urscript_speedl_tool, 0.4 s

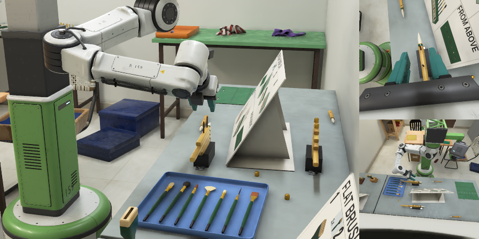R 65 399 1316, 17 72 67, 97 0 -25, 40. Base. Camera 1373, 0 32 95, 100 1 0

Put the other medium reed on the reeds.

speedl(in_tool([0.000, 0.000, 0.000, 0.00, 0.00, 0.00]), a=5)
rq_move(147)
set_base([-0.003, 0.010, 0.000])
